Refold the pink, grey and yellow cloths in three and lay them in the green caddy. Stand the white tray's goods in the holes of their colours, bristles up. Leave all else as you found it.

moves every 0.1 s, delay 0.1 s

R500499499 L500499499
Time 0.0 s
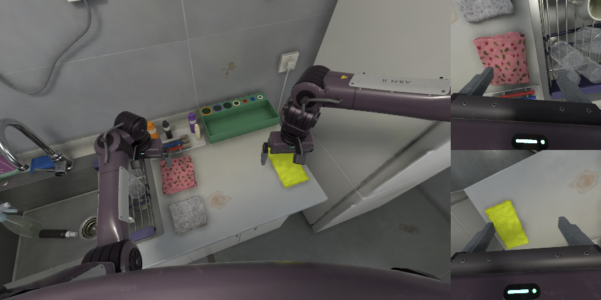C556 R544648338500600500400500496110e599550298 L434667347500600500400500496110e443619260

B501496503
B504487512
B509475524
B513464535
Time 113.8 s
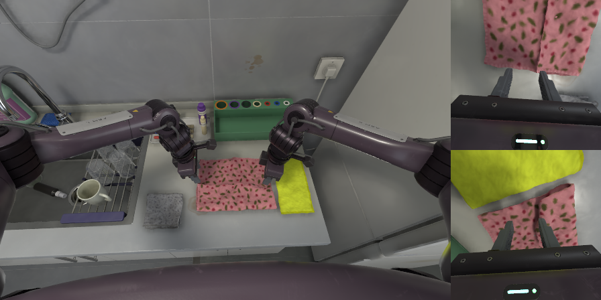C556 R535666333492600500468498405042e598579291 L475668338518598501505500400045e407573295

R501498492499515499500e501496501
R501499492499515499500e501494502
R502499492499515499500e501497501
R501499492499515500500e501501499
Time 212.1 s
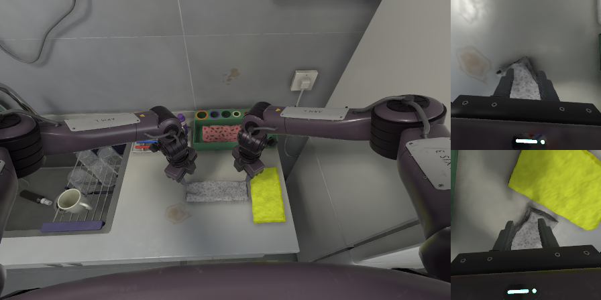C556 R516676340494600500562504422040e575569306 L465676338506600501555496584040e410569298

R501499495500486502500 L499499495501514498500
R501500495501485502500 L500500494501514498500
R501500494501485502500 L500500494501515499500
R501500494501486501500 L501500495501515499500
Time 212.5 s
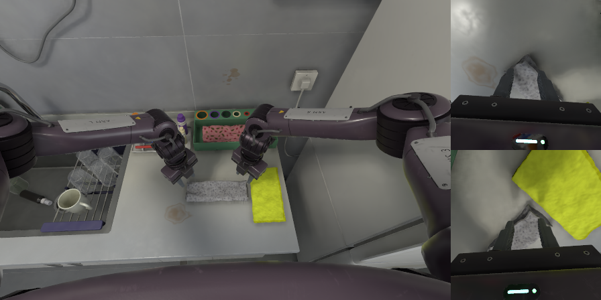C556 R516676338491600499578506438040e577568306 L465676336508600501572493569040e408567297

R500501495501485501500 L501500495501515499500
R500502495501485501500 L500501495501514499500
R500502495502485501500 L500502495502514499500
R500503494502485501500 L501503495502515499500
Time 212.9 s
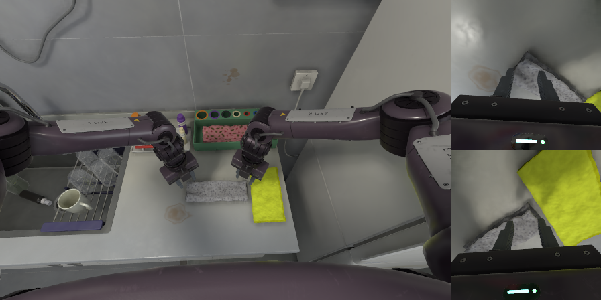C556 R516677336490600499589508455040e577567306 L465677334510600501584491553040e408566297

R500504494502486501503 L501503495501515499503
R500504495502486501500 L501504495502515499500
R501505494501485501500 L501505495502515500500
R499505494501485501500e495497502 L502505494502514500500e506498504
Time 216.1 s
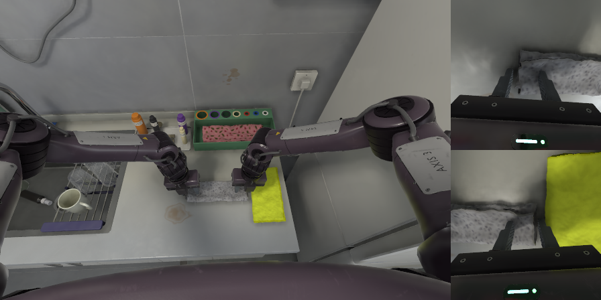C556 R515690332488599499599512505041e573570307 L466690330513599501599487505043e412570299

hold
hold
hold
hold
R499500499500500502496 L501500499500500499496
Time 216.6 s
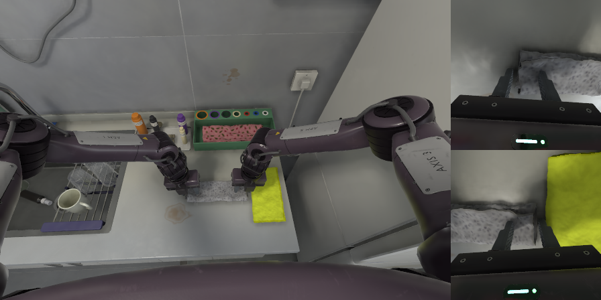C556 R515690332487599499599513505042e573570307 L466690330513599501599487505043e412570299

R498500499500500503500 L503500499500500498500
R497500499500500503500 L504500499500500497500
R496501498500500503496 L506500499500500497500
R495500498 L504500500500500498496
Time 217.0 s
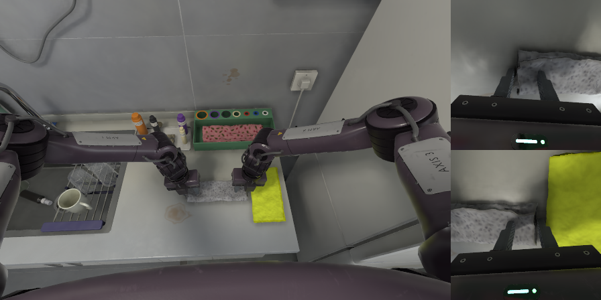C556 R514690332484599500599516505035e574571306 L467690331515599501599485505040e411570298

R495500498500500501496 L505500500
R494500498 L504500499500500499496
R496499499500500500496 L505500499
R497499499 L504499499500500500496
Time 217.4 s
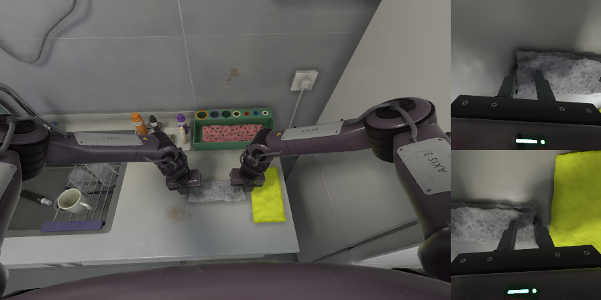C556 R512690332484599499599516505028e574571306 L469690330516599500599484505028e412571298

R498499499500500500496 L505499499
R499499499 L502499499501500500496
R500499499500500500496
L500499499500500500496
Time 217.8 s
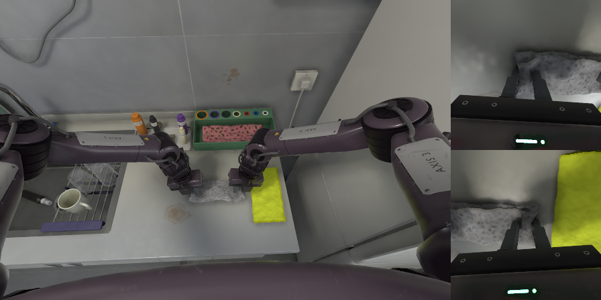C556 R512690332484599499599516505020e573571306 L470690330516599501599484505020e412571298

R500499499501500500496
L500499499500500500496
R501500499500500500496
L500500499500500500496
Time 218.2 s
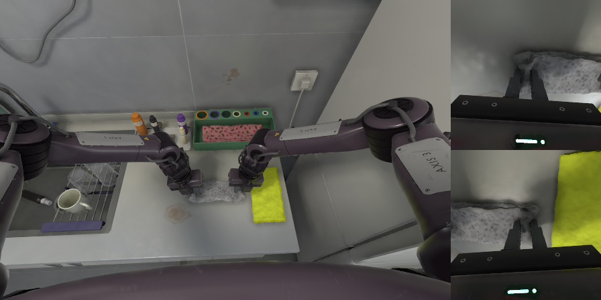C556 R512690332484599500599516505013e573571306 L470690330516599501599484505012e412571298

R500500499500500500497
L500499499500500500497
R500500499500500500497
L500500499500500500497
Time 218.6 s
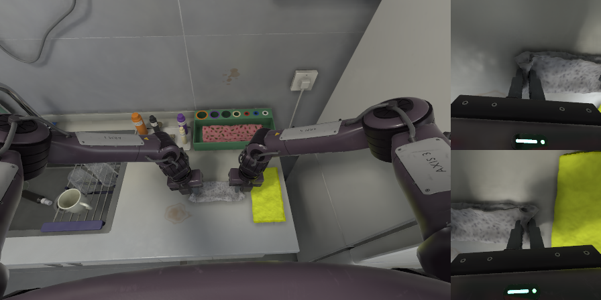C556 R512690332484599500599516505008e573571307 L470690330516599501599484505007e412571299

hold
hold
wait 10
R501494499 L500494500501500501500
R501487500501500499500 L500487500
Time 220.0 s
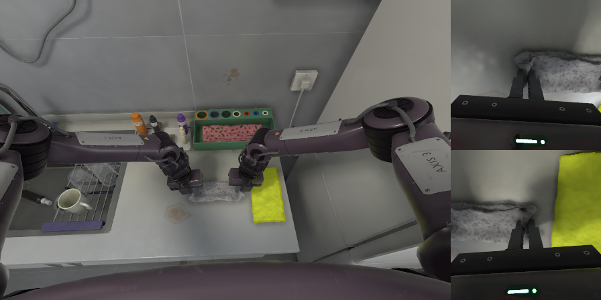C556 R512689332484599499599517505007e574570307 L470689330516599501599484505007e412570298

R502481502502501499497 L501481501502500501497
R502477504 L502477503
R505474508502500500500 L504474507502500501500e500484504
R507473513503500500500e507481502 L506473513503500500500e503485505
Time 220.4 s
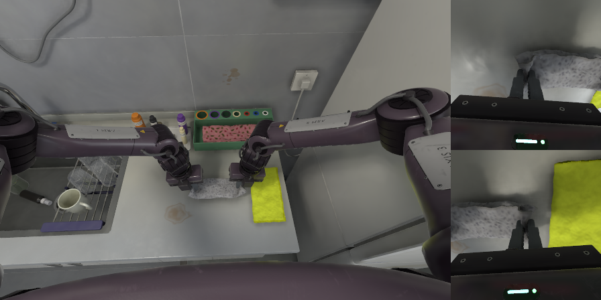C556 R513678335484599503599516505006e578564307 L472677333515599505599485504006e410564299

R509474518503501500500 L508474517504500500506e505487505
R510476520503501500500 L509475520504499501500
R510478521504500500500 L509478522504499501500
R510480522505500500500 L509480523504499500500
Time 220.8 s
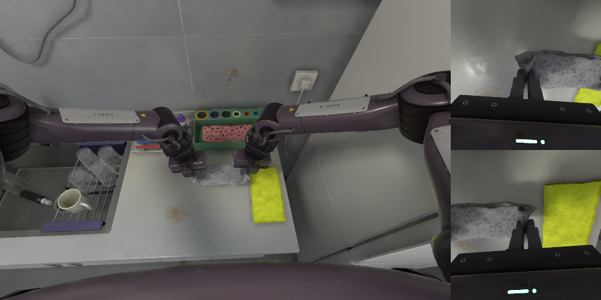C556 R517668344484598509599516505006e581557307 L476668343515598510599485504006e412559301

R509482524505501500500 L509482524505499500500
R509483526506501500500 L508483526506499501500
R509484527506501500506 L508485527506499501500
R509485529506501500500 L509485529506499500500
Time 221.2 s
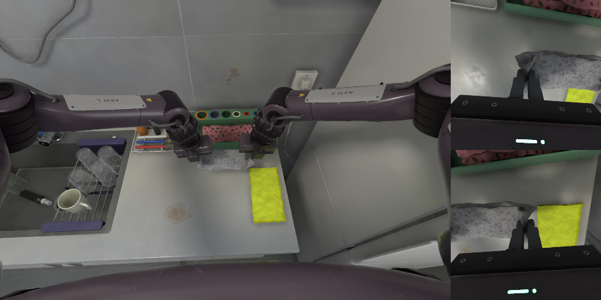C556 R521661355484597516599516505006e584553306 L479662353514597518599485504006e416556303

R509487529506501500500 L508486530507499500500
R508489530506501500500 L507488530507499501500
R507491530506501500500 L506491529506499501500
R506492529505501500500 L506493529505499500500
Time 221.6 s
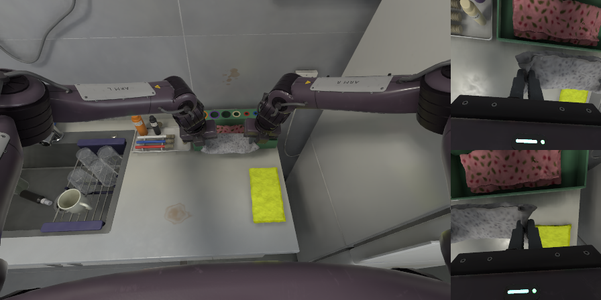C556 R525656370484595526599516504006e583552306 L483656369513595528599485504006e423555305

R505493529504501500500 L505494529504499500500
R504494529503500500500 L504495529503500500500
R503496529503500500500e479501507 L503495529503500500500
R504496530503501500500e478505507 L502495529503499500500
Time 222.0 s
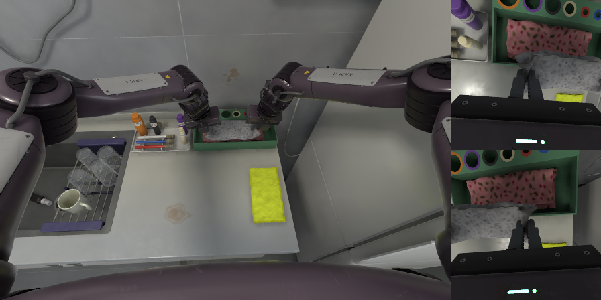C556 R526655382484594529599516505006e577552308 L485655381513594531599485504006e432557306

R503495528503501500500e479509506 L502496528503499501500
R502497523e477509505 L501498525
R501498519502500500500 L501498519502500500500
R501499514502500500500 L500497513
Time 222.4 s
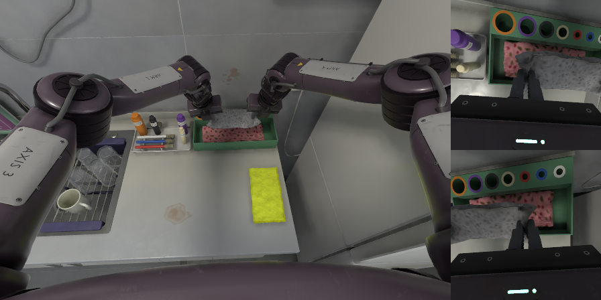C556 R528654394483593533599516505006e570554310 L486654393513593534599485504006e444560306

R500498507 L499498506
hold
hold
L498498496
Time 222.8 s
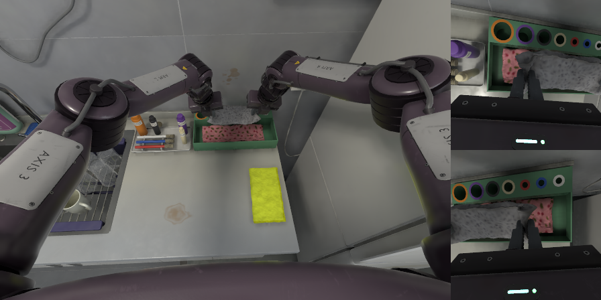C556 R528653396483593533599516505006e568555310 L486654395513593534599485504006e447561306

hold
hold
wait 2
R500499497 L498499496
L497499495
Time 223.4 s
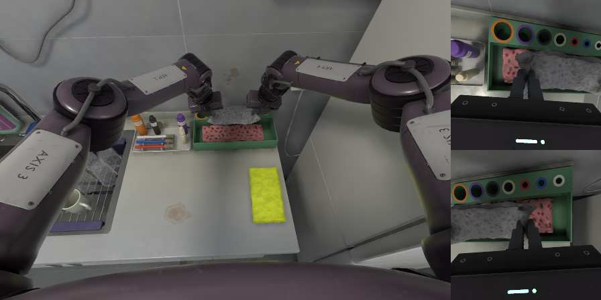C556 R528653396483593533599516505006e568555310 L486653395513593534599485504006e447561306

hold
L498498496
hold
R500499497
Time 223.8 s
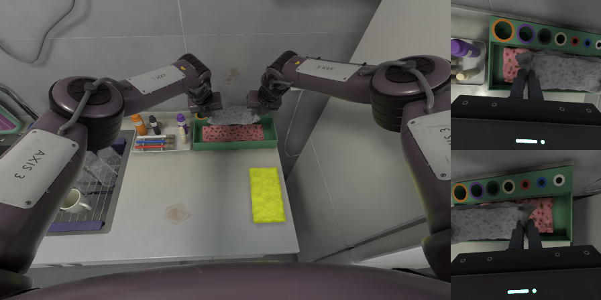C556 R528653396483593533599516505006e568555310 L486653394513593535599485504006e445560306

R500500497 L499500497
R500505498e494509501 L499505497e507508499
R500512498e493516501 L499512497e506515499
R500518498e494523501 L498519497e506523499
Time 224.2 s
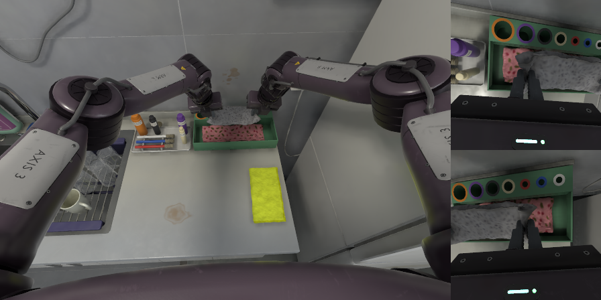C556 R528653396483593533599516505006e568555310 L486653394513593535599485504006e446560307

R500523499e493527501 L498523498e507527498
R500528498e492530501 L499528497e509531498
R500525498e493528501 L498525497e508529498
R500521498e494526500 L498521497e506526499
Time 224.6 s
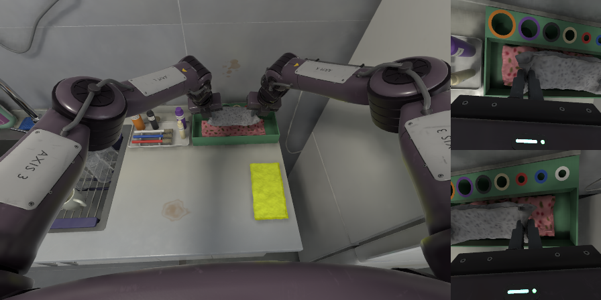C556 R528655396483593533599516505006e568557310 L486655394513593534599485504006e447562306

R500519498e495525501 L499518497e505524499
R500520498e494526501 L499520497e506526499
R500520498e494525501 L498520498e506526499
R500518498e495523501 L499518497e504523499
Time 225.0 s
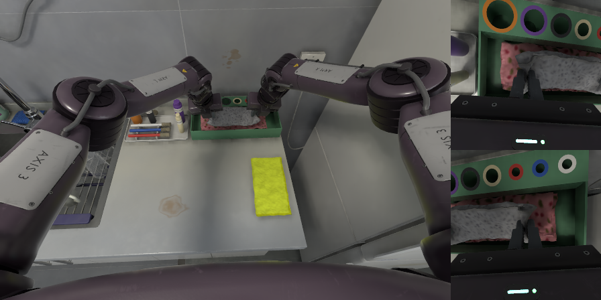C556 R528655396483593533599516505006e568556310 L486655394513593535599485504006e447561306

R500511498e497518501 L499511497e503517499
L498503497
hold
hold
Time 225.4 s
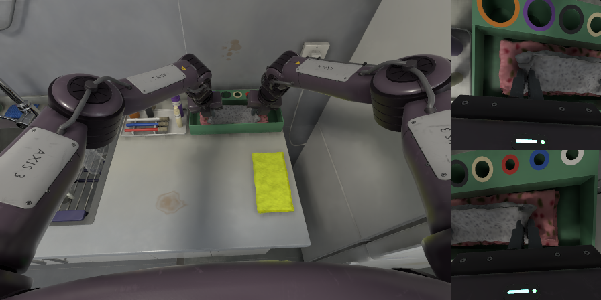C556 R528653396483593533599516505006e568555310 L486653394513593535599485504006e446559307

R500500498
hold
R500500499 L499500498
R500502500 L499502499501499500500
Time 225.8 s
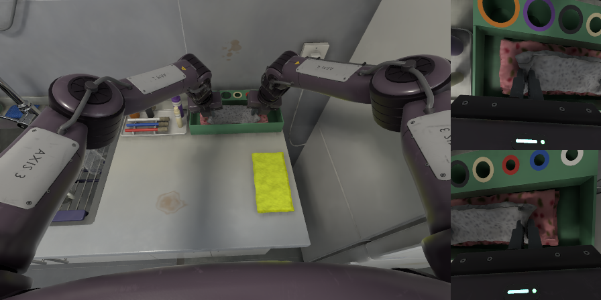C556 R528654396483593533599516505006e568555310 L486653394513593534599485504006e446560307

R500503501501500499512 L498504499501499500512
R501503500 L496503498
R503501499500500500524 L495501497500500500524
R506499498 L494499497
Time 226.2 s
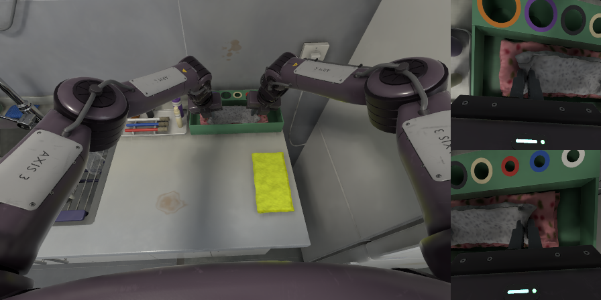C556 R528655397484593534599515505008e567556310 L485655395513593535599485505024e446561306

R506497498500500500528 L494498497500500500512
R505495498 L494496496
R504494497 L495493495
R503490496 L496490495
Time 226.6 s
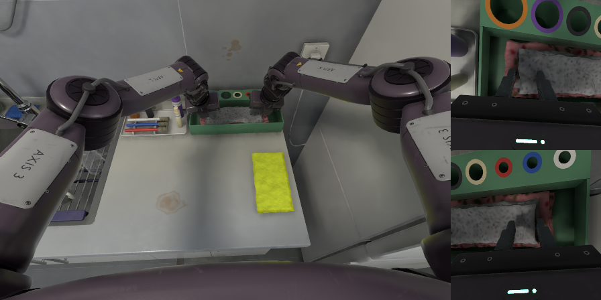C556 R530654397484593533599516505036e569555310 L483654394513593535599485505036e443559307

R501488496 L497489495
R500492496 L498493496
R500498497500500500503 L499497497500500500503
hold
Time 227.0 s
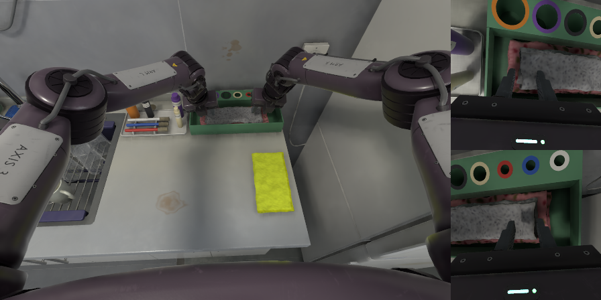C556 R531651396484593534599515505036e572553310 L482651394513593535599485505036e440557307

hold
hold
hold
hold
hold
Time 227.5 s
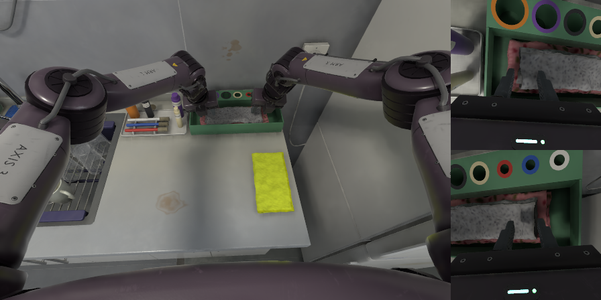C556 R531651396484593534599516505039e571553310 L482651393513593535599485505039e440557307

hold
L499499499
hold
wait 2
R500496498 L499497498
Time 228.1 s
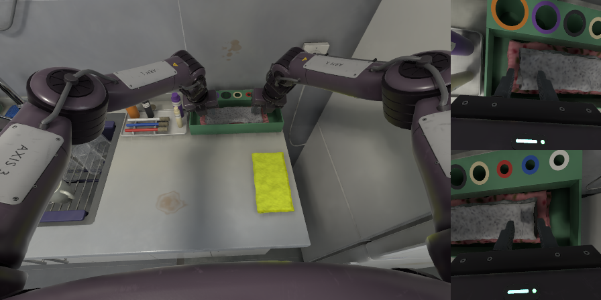C556 R531651396484593533599516505039e571553310 L482651394513593535599485505039e440557307

R500491498e494495501 L499491498e506497500
R500484498e493487501 L499483498e506489499
R499477498e494482501 L499477498e506482500
R499474498e496482501 L499475497e504481500
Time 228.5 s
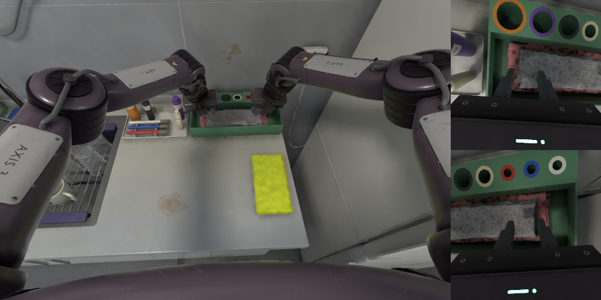C556 R531650396484593534599516505039e572552310 L482650394513593535599485505039e440557307

R500478498e495485501 L500479497e504485500
R499484498e494489501 L499484498e506489499
R499485498e493489501 L499484498e506489500
R500483498e494487501 L499483498e506487500
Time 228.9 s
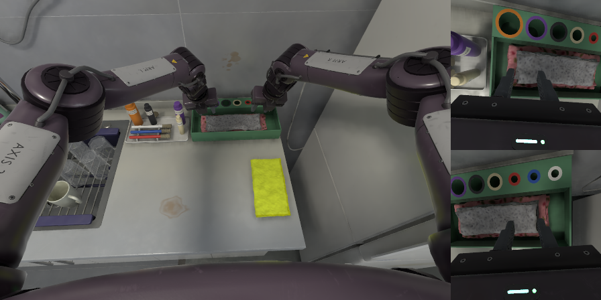C556 R531649396484593534599516505039e572552309 L482649394513593535599485505039e440557307

R500483498e494487501 L499484498e507488499
R500483498e494487501 L499483497e506488500
R499483498e494488501 L499483497e506488499
R499481498e494486501 L499481498e506486499
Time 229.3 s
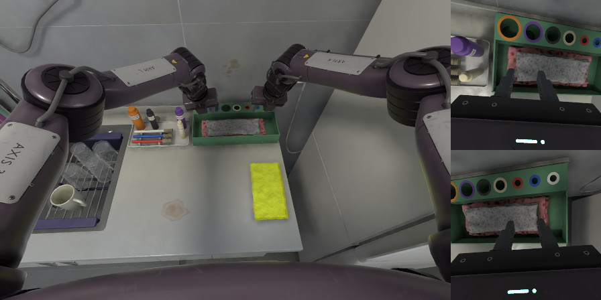C556 R531649396484593534599516505039e572552310 L482649394513593535599485505039e440556307

R500482498e494486501 L499482498e507486499
R500486498e492489501 L499486498e507489499
R500493498e492495501 L499493497e508495499
hold
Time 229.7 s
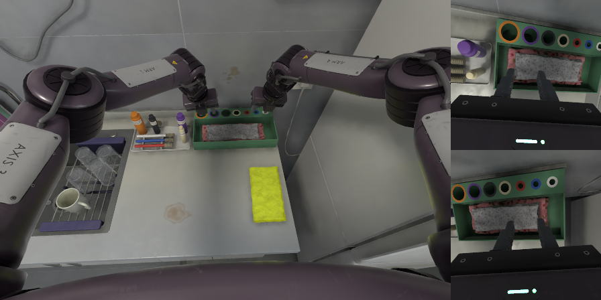C556 R531650396484593533599515505039e572552310 L482650394513593535599485505039e440557307

hold
hold
hold
R500499494499503500500 L497498495500499500500
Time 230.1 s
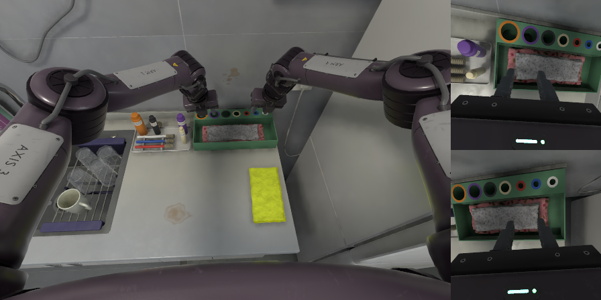C556 R531651396484593533599516505039e572553309 L482651394513593535599485505039e440557307

R501500490498506500500 L495498492499497499500
R501500486497508501500 L493499490498496499500
R501501484496510501500 L492499489498496499500
R501503482495513501500 L491499487498495499500
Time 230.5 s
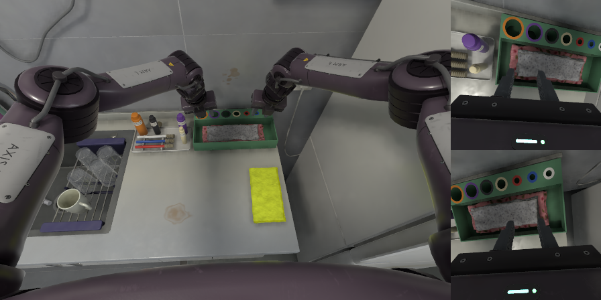C556 R532651391486594531598517492039e574552309 L480651391512593534598484510039e436556307

R502504480494514501503 L489500486497494500500
R502504479494514501500 L490500486497495499500
R502505479494513502504 L490500486497495499500
R502505481494513502500 L488500486497494499500
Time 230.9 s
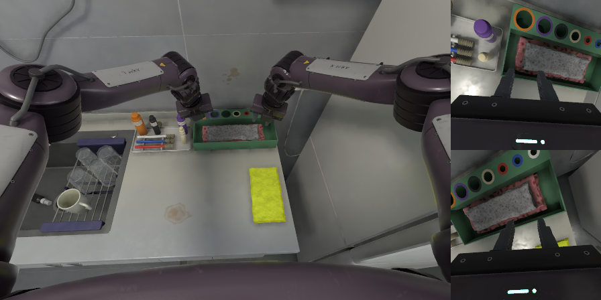C556 R533654382490597524593517467043e577554308 L475651385510595530596483520039e430555306

R501505482494514501505 L489500486497494499500
R501505482494514501500 L488500487497494499500
R502505482494514501500 L488500487497494499500
R502506482495514501500 L488501487497492499500
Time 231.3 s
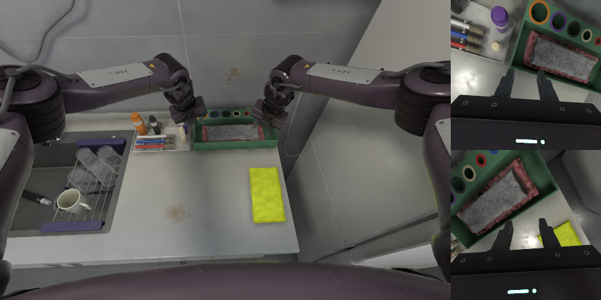C556 R533657374493598517583515446044e578556308 L470651380509596527594483531039e424555305

R502506483496514500500 L488501488497489499500
R503506483496514499500 L487501488497488499500
R503507483495514499500 L487502488497488499500
R502508483495514500500 L487503489497487498500
